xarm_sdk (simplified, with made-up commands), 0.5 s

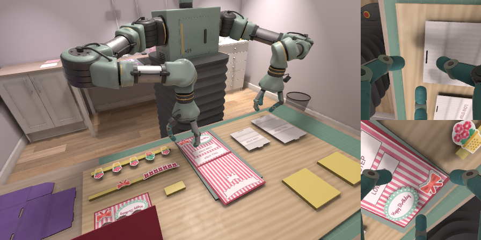R 383 -218 52, 4 0 -100, -100 -5 -4, 86, tips 0 -51 146, 44 25 146, -44 26 147. L 399 160 73, -12 -4 -99, 88 46 -12, 49, tips 0 32 146, 29 -17 146, -28 -16 146. Base. Camera 850 -472 459, -76 37 -53, 47 88 -6
right.set_servo_cartesian([383.1, -218.4, 51.8, -177.7, -0.4, -87.1])
right.set_gripper_position(514)
right.move_thumb(0.0, -51.0, 146.4)
right.move_index(44.1, 25.3, 146.5)
right.move_middle(-44.1, 25.7, 146.8)
left.set_servo_cartesian([399.5, 159.8, 72.6, -173.1, -1.2, 117.7])
left.set_gripper_position(294)
left.move_thumb(0.0, 32.1, 146.4)
left.move_index(28.5, -16.5, 146.4)
left.move_middle(-28.2, -16.4, 146.4)
base.move(0.0, 0.0, 0.0)

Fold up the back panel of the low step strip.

right.set_servo_cartesian([400.0, -200.6, 55.2, -178.7, -0.9, -73.2])
right.set_gripper_position(850)
right.move_thumb(0.0, -79.4, 146.8)
right.move_index(69.8, 39.9, 146.0)
right.move_middle(-69.8, 40.2, 146.3)
left.set_servo_cartesian([506.4, 62.4, 77.3, -162.3, 2.7, 82.2])
left.set_gripper_position(238)
left.move_thumb(0.0, 27.9, 146.4)
left.move_index(24.7, -14.0, 146.3)
left.move_middle(-24.4, -13.9, 146.4)
